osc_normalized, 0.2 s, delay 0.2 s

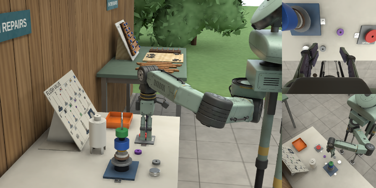R 618 37 122, 0 -1 -100, 0 -100 1, 66. Base. Camera 496 1372 691, 11 -95 -29, -99 -12 2

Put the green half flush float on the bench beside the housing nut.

[0.094, 0.167, 0.194, 0.000, 0.000, 0.000, -0.10, 0.000, 0.000, 0.000]
